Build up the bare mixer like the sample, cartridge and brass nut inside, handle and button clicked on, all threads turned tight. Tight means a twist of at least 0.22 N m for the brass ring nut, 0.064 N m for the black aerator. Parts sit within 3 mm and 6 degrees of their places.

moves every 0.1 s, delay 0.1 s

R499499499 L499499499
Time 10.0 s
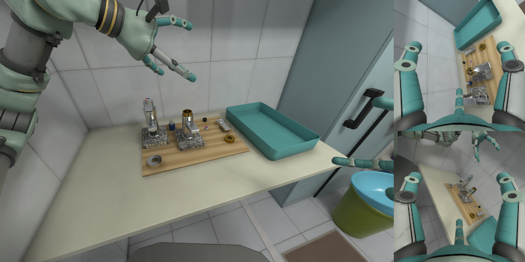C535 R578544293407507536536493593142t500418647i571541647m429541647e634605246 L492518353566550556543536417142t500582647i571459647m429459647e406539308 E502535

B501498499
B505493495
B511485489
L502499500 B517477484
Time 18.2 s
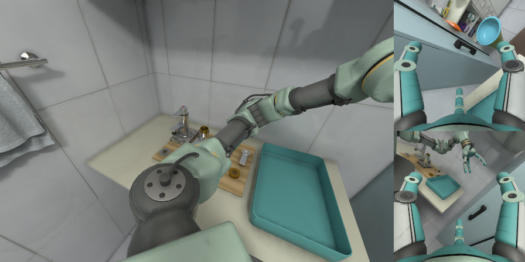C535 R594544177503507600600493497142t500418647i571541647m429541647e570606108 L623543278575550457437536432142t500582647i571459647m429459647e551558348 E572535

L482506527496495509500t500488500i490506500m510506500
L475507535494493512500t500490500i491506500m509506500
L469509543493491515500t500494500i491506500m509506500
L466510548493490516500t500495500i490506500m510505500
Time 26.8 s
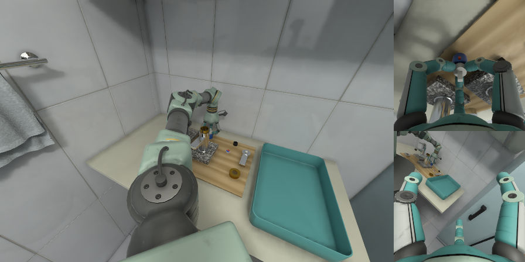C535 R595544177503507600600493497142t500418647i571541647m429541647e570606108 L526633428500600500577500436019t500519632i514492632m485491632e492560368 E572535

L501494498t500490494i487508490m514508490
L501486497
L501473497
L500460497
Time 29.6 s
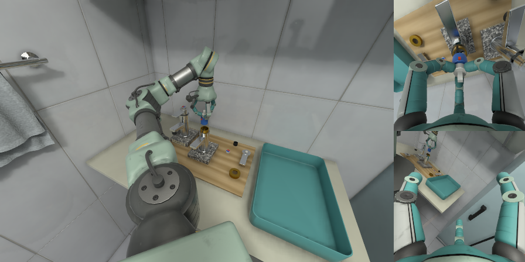C535 R595544177503507600600493497142t500418647i571541647m429541647e571606108 L514587394500600501402500517018t500518632i514492631m485491631e460556361 E572535

L502508499499480500500e494500497
R502501499
hold
L501499499500499500500t500489493i485509489m515510489
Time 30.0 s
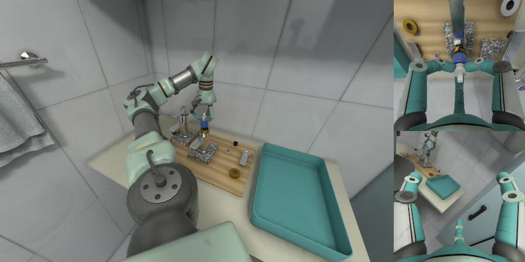C535 R595544177503507600600493497142t500418647i571541647m429541647e570606108 L514589394500600500400500500018t500518632i514492631m485491631e459556361 E572535

Lt500490494i487508490m514509490
hold
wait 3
L502499500
hold
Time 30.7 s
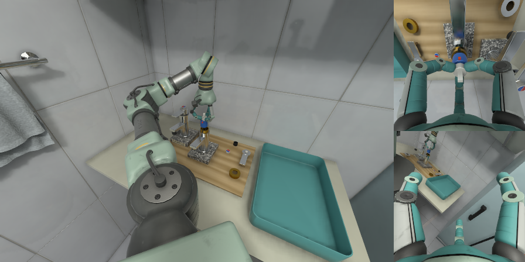C535 R595544177503507600600493497142t500418647i571541647m429541647e570606108 L514589394500600500400500499018t500518632i514492631m485491632e459556361 E572535

hold
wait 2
L502501500
L503502501
L504503502501499500500
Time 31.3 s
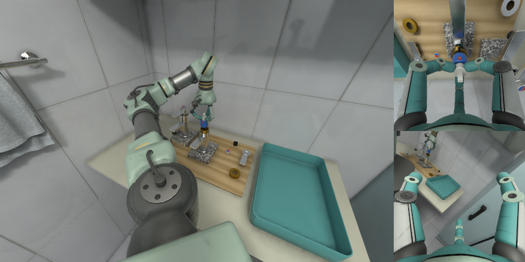C535 R595544177503507600600493497142t500418647i571541647m429541647e570606108 L514590394500600500400500499018t500518632i514492631m485491632e459556361 E572535

L505503502
L504504501e498497498
L503505500
L501505499
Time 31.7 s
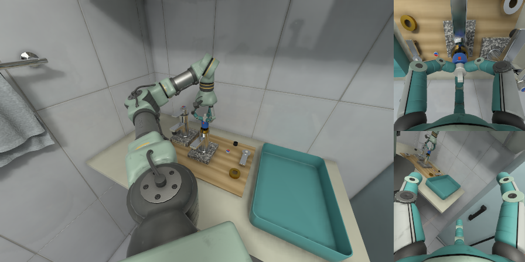C535 R595544177503507600600493497142t500418647i571541647m429541647e570606108 L515591395500600501400500498018t500518632i514492631m485491632e459556361 E572535

L501505499
L501505499
L501506500
L501506499
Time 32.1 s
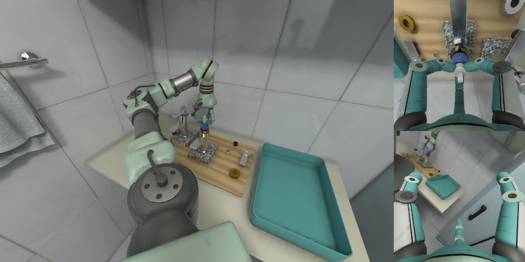C535 R595544177503507600600493497142t500418647i571541647m429541647e570606108 L515594395501600501400501498018t500518632i514492631m485491632e458556361 E572535

L501506499
L502505499
L502506500
L502506500i486509490m515509489
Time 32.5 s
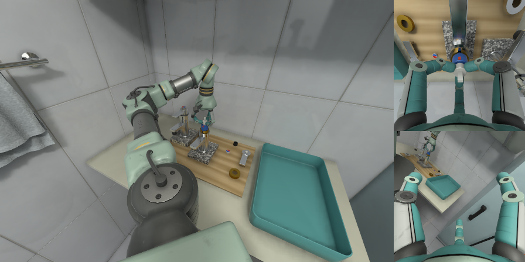C535 R595544177503507600600493497142t500418647i571541647m429541647e570606108 L515596395500600501400500498018t500518632i514492631m485491632e458556361 E572535

L502507500t500488492i484510488m517510487
L501507500t500486491i482511486m518511485
L501507500i481511485m519512484
L501507500
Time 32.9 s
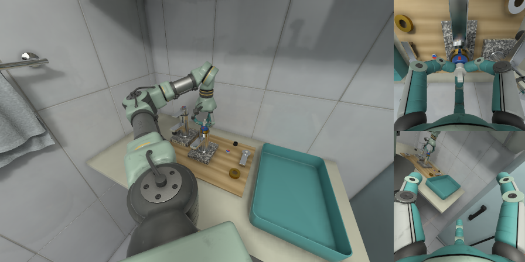C535 R595544177503507600600493497142t500418647i571541647m429541647e570606108 L515598395500600501400500498018t500518632i514492631m485491631e458557360 E572535

L502507499
L502507500
L502507500
L502507500
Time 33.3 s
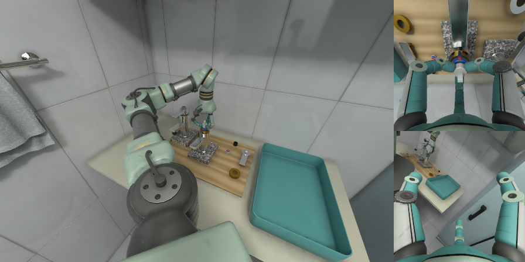C535 R595544177503507600600493497142t500418647i571541647m429541647e571606108 L515601395501600501400501498018t500518632i514492631m485492631e457557360 E572535

L501507499
L501507500
L502506500500499500500
L502503500500497500500
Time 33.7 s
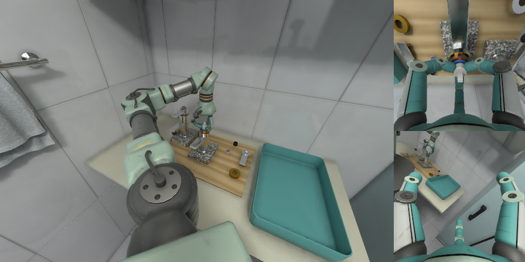C535 R595544177503507600600493497142t500418647i571541647m429541647e570606108 L515603395500600501400501498018t500518632i514492631m485492631e456557360 E572535

L502501499500494500500
L501500500500492500500
L501500499500491500500
L502500500500493500500
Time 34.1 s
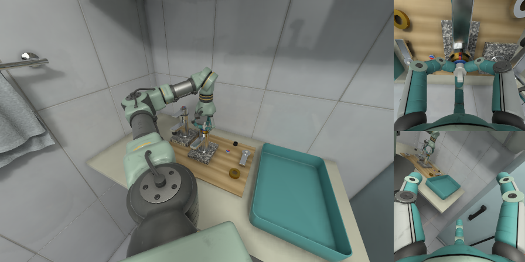C535 R595544177503507600600493497142t500418647i571541647m429541647e571606108 L515603395501600501400501491018t500518632i515493632m486491631e457558360 E572535

L502500499
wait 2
Lt500489493i485508489m514510489
Lt500496498i494503497m505504497
Lt500501500i501500500m499500500
Lt500502500i502499500m498499500
Lt500503500i503498500m497498500
